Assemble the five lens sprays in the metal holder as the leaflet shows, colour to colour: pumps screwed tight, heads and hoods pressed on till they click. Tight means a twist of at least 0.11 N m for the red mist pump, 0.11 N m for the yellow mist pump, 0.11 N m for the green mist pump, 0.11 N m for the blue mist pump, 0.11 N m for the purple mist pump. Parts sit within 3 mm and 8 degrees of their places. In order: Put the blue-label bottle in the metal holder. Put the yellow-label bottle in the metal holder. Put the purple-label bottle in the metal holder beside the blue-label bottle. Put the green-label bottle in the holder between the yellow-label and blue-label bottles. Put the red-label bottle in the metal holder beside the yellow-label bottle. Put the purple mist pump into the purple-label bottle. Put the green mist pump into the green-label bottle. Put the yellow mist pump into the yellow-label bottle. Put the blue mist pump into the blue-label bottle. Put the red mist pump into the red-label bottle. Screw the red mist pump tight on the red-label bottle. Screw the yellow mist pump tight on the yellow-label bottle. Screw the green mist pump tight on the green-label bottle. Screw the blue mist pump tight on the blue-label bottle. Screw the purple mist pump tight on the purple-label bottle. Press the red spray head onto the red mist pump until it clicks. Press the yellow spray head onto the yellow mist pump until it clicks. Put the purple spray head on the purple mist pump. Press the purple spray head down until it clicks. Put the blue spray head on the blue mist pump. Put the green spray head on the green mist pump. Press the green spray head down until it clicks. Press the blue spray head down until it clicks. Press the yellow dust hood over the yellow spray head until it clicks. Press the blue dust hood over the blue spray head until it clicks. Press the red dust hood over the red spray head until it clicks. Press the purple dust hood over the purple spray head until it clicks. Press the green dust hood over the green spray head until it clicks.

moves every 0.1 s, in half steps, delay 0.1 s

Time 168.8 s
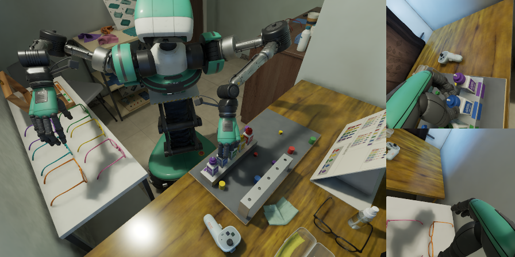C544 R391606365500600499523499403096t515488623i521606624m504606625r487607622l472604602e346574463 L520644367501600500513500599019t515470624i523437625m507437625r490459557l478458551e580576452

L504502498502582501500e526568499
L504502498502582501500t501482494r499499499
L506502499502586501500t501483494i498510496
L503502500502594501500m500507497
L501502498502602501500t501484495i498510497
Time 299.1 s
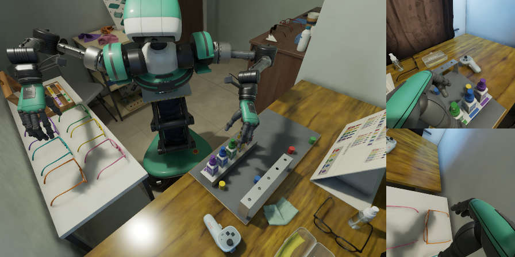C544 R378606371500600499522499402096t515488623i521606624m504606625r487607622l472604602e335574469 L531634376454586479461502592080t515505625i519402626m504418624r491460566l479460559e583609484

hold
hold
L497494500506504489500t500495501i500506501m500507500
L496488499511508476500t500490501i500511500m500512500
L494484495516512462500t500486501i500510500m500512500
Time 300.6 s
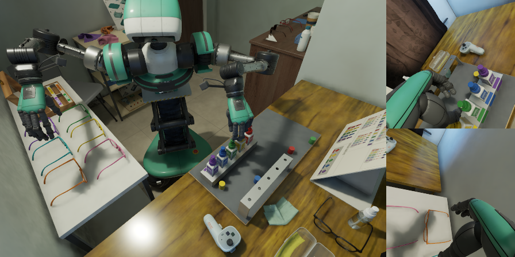C544 R378606371500600499522499402096t515488623i521606624m504606625r487607622l472604602e335574469 L531630376500600500477500597028t515475625i524433625m506431625r491460566l479460559e578608463

Lt500495498i500504499m500503499r500500498l500500499
Lt500498500i500501500m500501500r499500500l500501500
Lt500497500i500501500m500502500
Lt500495499i500502500m500503499r500499498l501500498
Lt500501500i500499500m500499500r500499500l501500500
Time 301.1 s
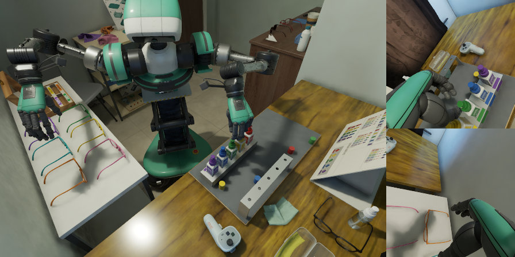C544 R378606371500600499522499402096t515488623i521606624m504606625r487607622l472604602e335574469 L531630376499600500477500597021t515471624i524435625m506435625r490460566l478461559e578608463

Lr500500501
Lm500498501
Ll500500501
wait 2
L499514502
L499530502
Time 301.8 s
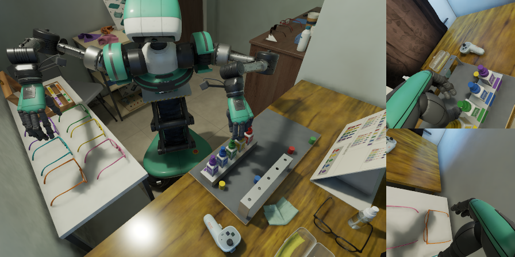C544 R378606371500600499522499402096t515488623i521606624m504606625r487607622l472604602e335574469 L531630376499600500477500597023t515472624i524434625m506434625r490460566l479461560e578608463

L499536502
L499534502
L500524500
L500516500
hold
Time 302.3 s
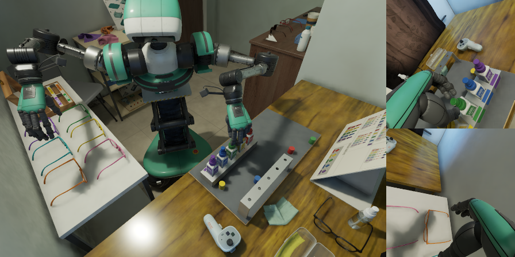C544 R378606371500600499522499402096t515488623i521606624m504606625r487607622l472604602e335574469 L530638376499600500477500597023t515472624i524434625m506434625r490460566l479461560e578610465

L499502502
hold
hold
Lt500498500i500502500m500503500
Lt500496500i500504500m500505500
Lt500496500i500504500m500505500
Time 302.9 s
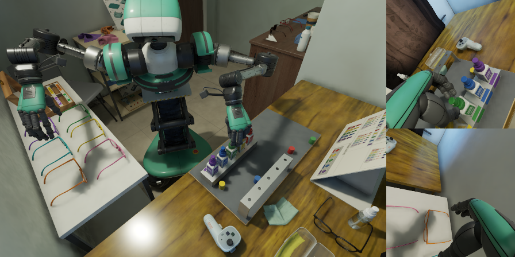C544 R378606371500600499522499402096t515488623i521606624m504606625r487607622l472604602e335574469 L530639376499600500477500597022t515472624i524435625m506435625r490460566l479461560e578611465

Lt500496500i500504500m500505500
Lt500497500i500504500m500505500
Lt500497500i500504500m500506500
Lt500501500i500505500m500501499
Li500505500m500500499
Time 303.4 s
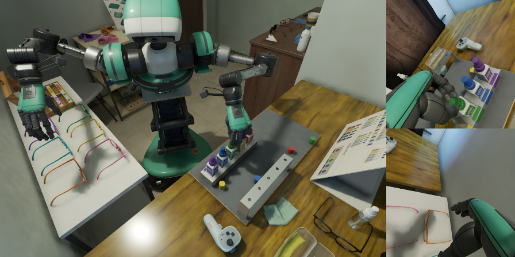C544 R378606371500600499522499402096t515488623i521606624m504606625r487607622l472604602e335574469 L530639376499600500477500597011t515467624i524441625m507442626r490460566l479461560e578611465

Li500505500
Lt500495499i500500499m500503499
Lt501491498i499501499m500504499r500500497l500500498
Lt501493498i499500499
Lt501494498i499503499r500500497l501500497
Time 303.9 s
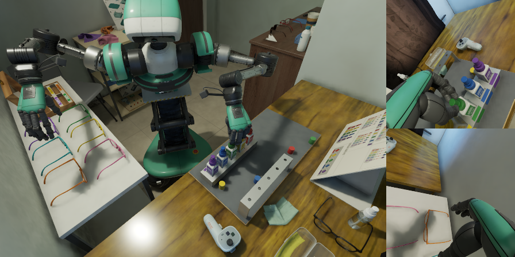C544 R378606371500600499522499402096t515488623i521606624m504606625r487607622l472604602e335574469 L530639376499600500477500597009t515467624i524444625m507443625r490460566l479461559e578611465

Lt501493498m499504498r500500497
Li499504499m499505498r500500497l501499497
Lr500500497
Lr500500497l500500498
Lt500491498i499504498r500499497l500500498
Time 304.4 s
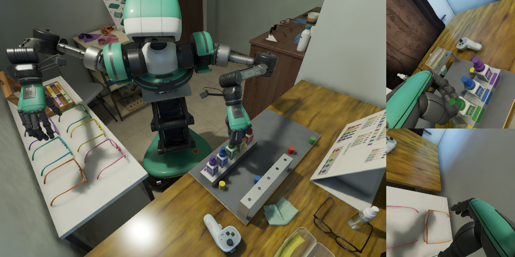C544 R378606371500600499522499402096t515488623i521606624m504606625r487607622l472604602e335574469 L530639376499600500477500597008t515467624i523444625m506443625r490460561l479460555e578611465

L502504501t500489497i499505498m500506498l500499498
L500508500t501488497m500506497r500499498l500499498
L500512500i499506498r500499498
L500516500t501487496m500507497l500499499
L500520503t501485495i499507498m499508497r500499499
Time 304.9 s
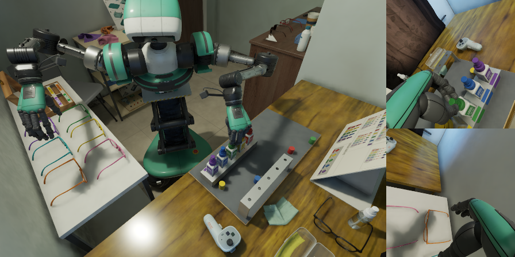C544 R378606371500600499522499402096t515488623i521606624m504606625r487607622l472604602e335574469 L530639376500600499477501597007t515466624i523444625m506444625r490459557l478459552e578611465

L500522503t501483494i499508497r499498499
L501500498500500500500m499509496
L500498500502500501500t501485495
L500500500
hold
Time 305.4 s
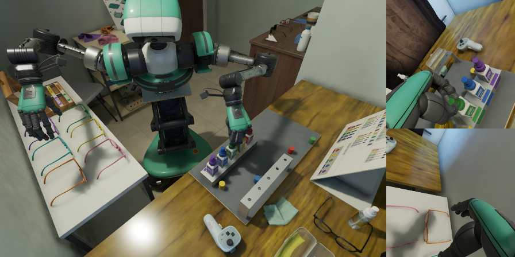C544 R378606371500600499522499402096t515488623i521606624m504606625r487607622l472604602e335574469 L531639376499600499477501597006t515465624i524445625m505443625r490457556l478458551e578611465

hold
hold
L499498502501500498500t501488496i498505498m500507497
Lt500496499i499502499m500502499
L499496502t500501500i500499500m500499500
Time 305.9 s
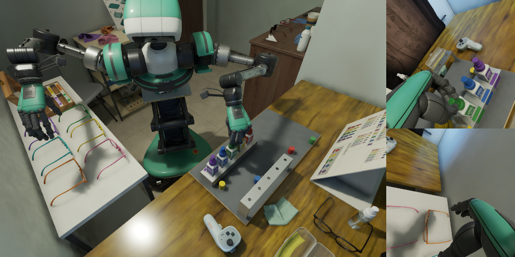C544 R378606371500600499522499402096t515488623i521606624m504606625r487607622l472604602e335574469 L531639376500600500477500597006t515465624i524445625m505443625r490457556l478458551e578611465

L500494500t500501500m500499500
L495478496t500502500i500498500m500498500
L487464488t500502500i500498500m500498500
L469460472t500505500i500492500m500493500r500501501l500501501
L454468458502502501500t500505500r500501502l500501504
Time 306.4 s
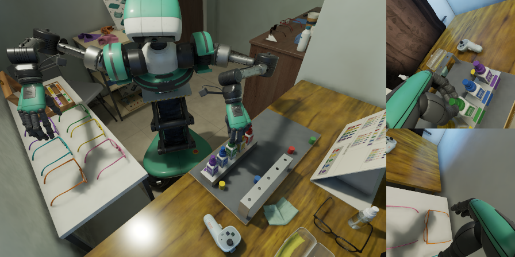C544 R378606371500600499522499402096t515488623i521606624m504606625r487607622l472604602e335574469 L529635375500600500477500597012t515468624i524442625m505441625r490457556l478458551e577610463

L457478460t500503500r500502506l500501503
L470490470501500498500m501498500r500501504l501501505
L485496486i499499500l501501504
L495498496r500502503l501501504
Lr500502503l500500502
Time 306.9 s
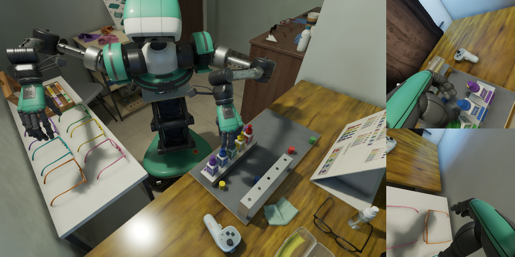C544 R378606371500600499522499402096t515488623i521606624m504606625r487607622l472604602e335574469 L521630367500600501478499598023t515472624i524435625m506434625r490459561l478460557e571609450

Lr500501503
Ll501500501
Lr500499501
Lr500499501
Lr500499501
L500508500
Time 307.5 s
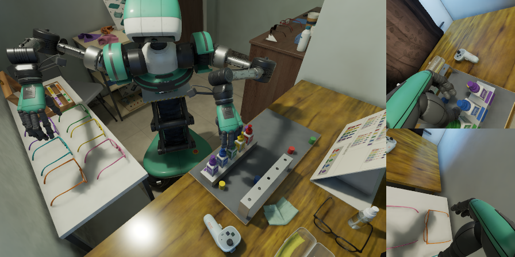C544 R378606371500600499522499402096t515488623i521606624m504606625r487607622l472604602e335574469 L521630367500600501478499598023t515472624i523435625m506434625r490460565l479461560e571609450

L500522500499500502500
L499532502
L500532500
L500526500e504504508
L500518500
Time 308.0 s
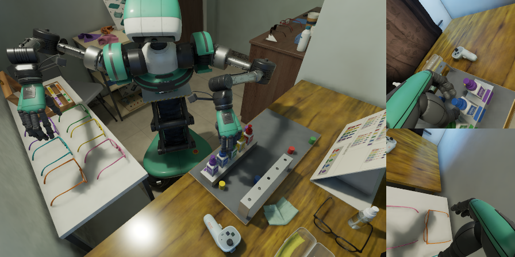C544 R378606371500600499522499402096t515488623i521606624m504606625r487607622l472604602e335574469 L521637367499600500478499597023t515472624i523435625m506434625r490460566l479461560e571612452

L499508502
L499504502
hold
hold
Lt500496500i500504500m500505500
hold
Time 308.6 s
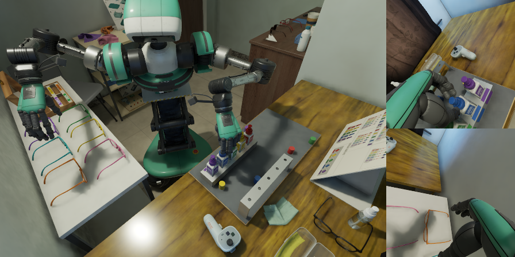C544 R378606371500600499522499402096t515488623i521606624m504606625r487607622l472604602e335574469 L520639367499600500478500598023t515472624i523435625m506434625r490460566l479461560e572612452

Lt500496500i500504500m500505500
Lt500497500i500504500m500505500
Lt500497500i500504500m500505500
Lt500497500i500504500m500505500
Lt500501500i500505500m500501500
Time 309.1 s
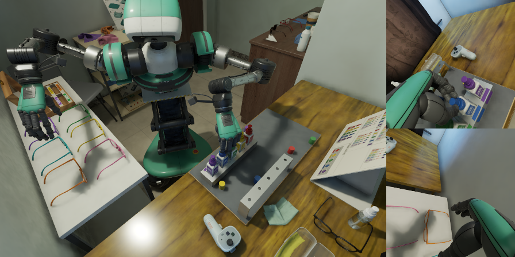C544 R378606371500600499522499402096t515488623i521606624m504606625r487607622l472604602e335574469 L520639367499600500478500598011t515467624i524441625m506442626r490460566l479461560e572612452

Lt500499500i500501500m500502499
Lt501494498i500501499m500503498r500500499l500500499
Lt501490497i499501499m500504498r500500497l500500497
Li499502499
Lt500492498i499504499r500500497l501500497
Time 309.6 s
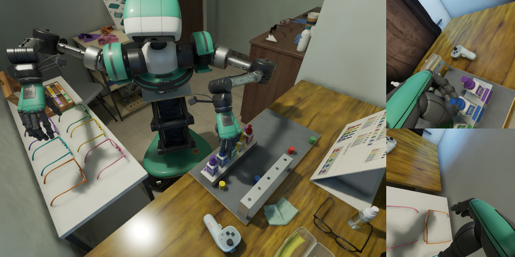C544 R378606371500600499522499402096t515488623i521606624m504606625r487607622l472604602e335574469 L520639367499600500478500598009t515466624i524442625m507443625r490460564l479461558e572612452

Lm499505498r500500497
Ll501499498
Lr500500497l500500498
L500502500t501488497i499505498m500506498l500500498
L500508500t501487496i499506497r500499497l500500498
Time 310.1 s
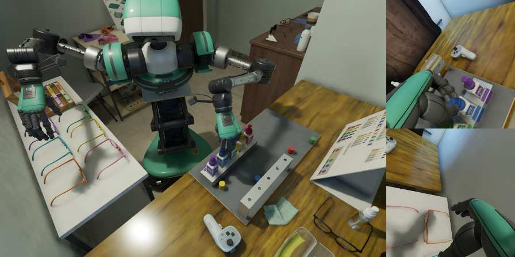C544 R378606371500600499522499402096t515488623i521606624m504606625r487607622l472604602e335574469 L520639367499600500478500598008t515466624i523443625m506444625r490460560l479460554e572612452

L500512500i499506498m500507497l500499498
L499514502t501486496i499506498r500499498l500499498
L499518502t501485495i499507498m500508497r500499499
L500522500t501483494i498508497m499508496r500499499l500499499
L501500498500500500500r499499499
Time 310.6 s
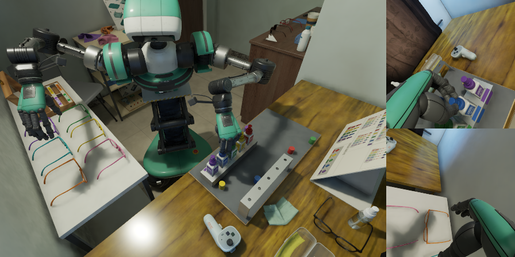C544 R378606371500600499522499402096t515488623i521606624m504606625r487607622l472604602e335574469 L520639367500600499478501597007t515465624i524443625m507444625r490459557l478459552e572612453

L500498500r499499499
Li499508497r500498499
hold
hold
hold
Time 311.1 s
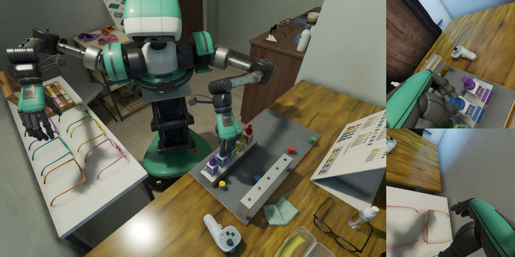C544 R378606371500600499522499402096t515488623i521606624m504606625r487607622l472604602e335574469 L520639367500600499478501597006t515465624i524443625m505444625r490457556l478459551e572613453

L500500500502500501500t501486495m500508497
L500498500t500493498i499503499m500503499
Lt500501500i500499500m500499500
L500492500t500501500i500499500
L499470494500506500500t500501500i500499500m500499500
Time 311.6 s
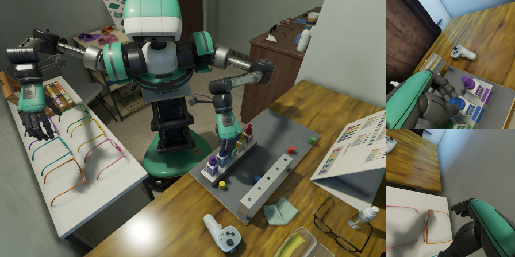C544 R378606371500600499522499402096t515488623i521606624m504606625r487607622l472604602e335574469 L520639367499600500478500597009t515466624i524442625m505443625r490457556l478459551e572612452

L499446482500514500500t500502500i500498500m500498500
L497442448500542500500t500504500i500496500m500496500
L496462415500570500500t500510500i500490500m500488500r500502504l500501501
L495526414502588501500t500514500i500485500m500484500r500501503l501502505
L496588432499592502500t500512500i500486500m501486500r500502507l500501504
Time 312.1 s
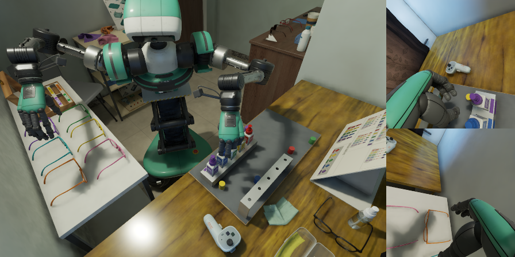C544 R378606371500600499522499402096t515488623i521606624m504606625r487607622l472604602e335574469 L520629354499600501514499599025t515474624i524434625m505434625r490458558l478459552e568610446

L500618457499578502500r500501504l500501503
L500610473497558500500r499500504l500500502e480542487
L500588487497534500500r500500502e486530495
L499564494497516500500r500500502l501500502
L500532500r500500502
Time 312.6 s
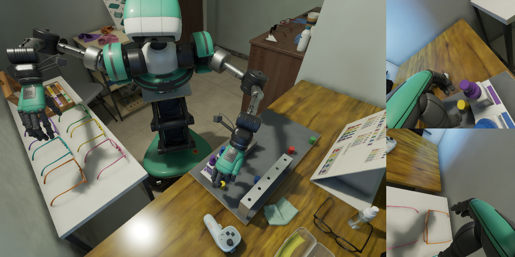C544 R378606371500600499522499402096t515488623i521606624m504606625r487607622l472604602e335574469 L519654345500600501563499578046t515484624i524423625m506423625r490459564l478460557e561619441

L500512500r500500502l500500502
Lr500501501
Ll500500501
L499502502t500497500i500503500m500503500
L500514500t500495500i500505500m500505500
L500526500m500505500
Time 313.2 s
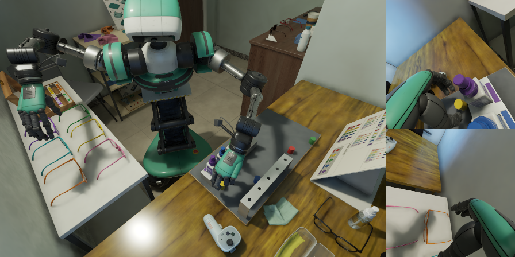C544 R378606371500600499522499402096t515488623i521606624m504606625r487607622l472604602e335574469 L519657345500600500564500577043t515482624i524424625m506424625r490460566l478461559e561621441

L500532500t500496500i500505500m500505500
L501530498t500497500i500505500m500505500
L500522500t500497500i500505500m500505500
L500514500t500497500i500505500m500505500
L500506500t500496500i500505500m500505500
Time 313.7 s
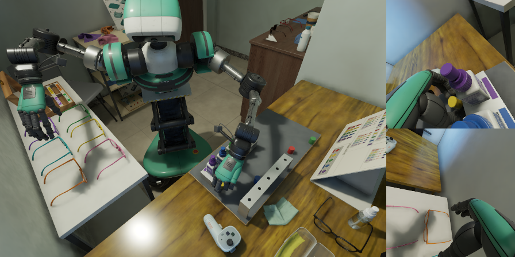C544 R378606371500600499522499402096t515488623i521606624m504606625r487607622l472604602e335574469 L519665345500600501564500577029t515477624i524432625m506433625r490460566l478461559e560624442

Lt500496500i500505500m500505500
Lt500496500i500505500m500505500
Lt500496500i500505500m500505500
Lt500496500i500505500m500506500
L502494501t500501500i499505500m500501499
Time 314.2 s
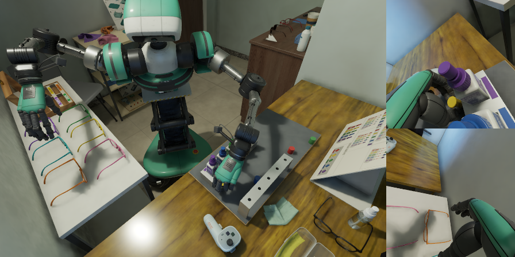C544 R378606371500600499522499402096t515488623i521606624m504606625r487607622l472604602e335574469 L519665345500600500563500577018t515472624i524440626m506440626r490460566l478461559e560625442

L502470501t500495499i499502499m500503498
L500440503t501488497i499503498m500504497r500500497l501500498
L504404508500494500500t501485496i499503498m500505498
L510382520500486500500t501489497m500504499r500500497l501500497e521450508
L516370529500478500500m499505498r500500497e526444515
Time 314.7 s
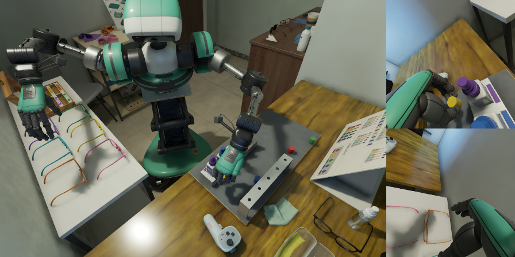C544 R378606371500600499522499402096t515488623i521606624m504606625r487607622l472604602e335574469 L520651346499600500561500579016t516471624i524440625m507440625r490460563l479461557e561621442

L521376538500472500500t500489497i499506498m499506497r500500497l500500498e529448522
L533400562500466500500t500487497i499507498m499507497r500500497l500500498
L549430589500464500500m500507497r500500497l500499498
L559464609501466498500t501487496l500499498
L562488614503472500500r500499498l500499498
